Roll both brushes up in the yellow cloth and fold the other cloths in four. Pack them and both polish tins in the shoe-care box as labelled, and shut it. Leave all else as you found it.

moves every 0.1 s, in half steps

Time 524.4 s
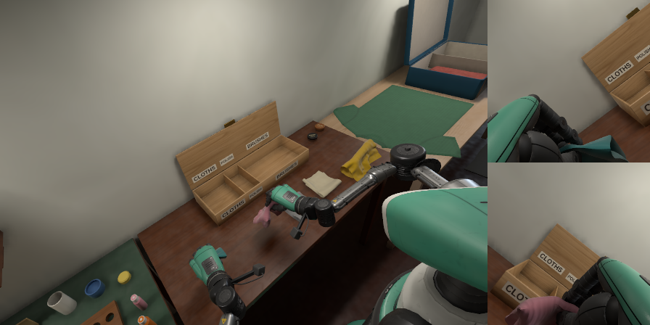C541 R496678392457581541442441556000t514537625i520551626m503551626r488547621l473549609e609649397 L444677349468580550543560432000t515466624i524452625m503451625r487453622l472451609e462641223

R478480532500500500500 L487478528e487500528
R484482527 L489482522
R490488516 L493488513
R497494505500500500500
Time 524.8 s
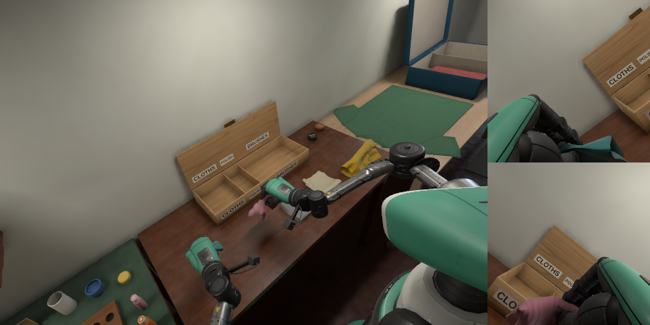C541 R493675397457581541442441556000t514537625i520551626m503551626r488547621l473549609e607648397 L442674352469581550544559432000t515466624i524452625m503451625r487453622l472451609e460642227

hold
L500498498
hold
hold
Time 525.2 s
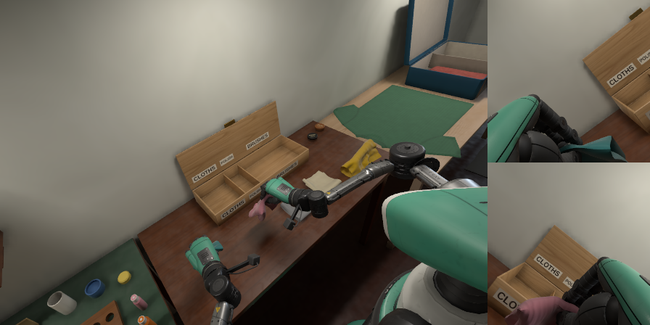C541 R493675396457581540441441556000t514537625i520551626m503551626r488547621l473549609e607648397 L442674352469581550544559432000t515466624i524452625m503451625r487453622l472451609e460642227

hold
hold
hold
hold
